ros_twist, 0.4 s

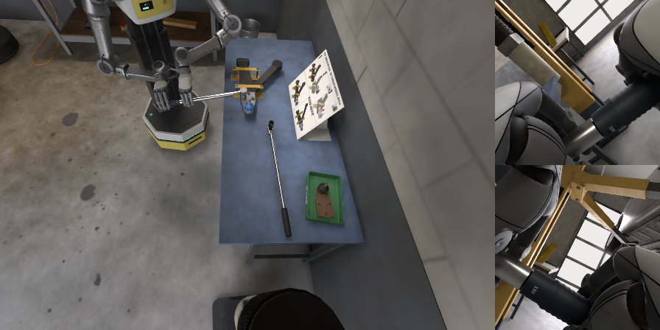R 533 -231 67, 66 -26 -70, 55 -46 69, 4, tips 17 41 134, 25 61 135, 6 61 135, -11 61 132. L 578 -133 74, 28 -5 -96, -80 54 -26, 7, tips 17 -39 134, 25 -62 135, 7 -62 136, -11 -62 131. Base. Camera 1446 -520 1025, -34 36 -87, 64 77 7

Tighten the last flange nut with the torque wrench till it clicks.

right_twist: {linear: {x: 0.000, y: -0.001, z: 0.000}, angular: {x: 0.00, y: 0.00, z: 0.00}}
right_gripper: {position: 0.000}
right_thumb: {thumb_x: 0.000, thumb_y: 0.000, thumb_z: 0.000}
right_index: {index_x: 0.000, index_y: 0.000, index_z: 0.000}
right_middle: {middle_x: 0.000, middle_y: 0.000, middle_z: 0.000}
right_ring: {ring_x: 0.000, ring_y: 0.000, ring_z: 0.000}
left_twist: {linear: {x: 0.000, y: -0.001, z: 0.000}, angular: {x: 0.00, y: 0.00, z: 0.00}}
left_gripper: {position: 0.006}
left_thumb: {thumb_x: 0.000, thumb_y: 0.000, thumb_z: 0.000}
left_index: {index_x: 0.000, index_y: 0.000, index_z: 0.000}
left_middle: {middle_x: 0.000, middle_y: 0.000, middle_z: 0.000}
left_ring: {ring_x: 0.000, ring_y: 0.000, ring_z: 0.000}
cmd_vel: {linear: {x: 0.006, y: -0.030}, angular: {z: 0.041}}
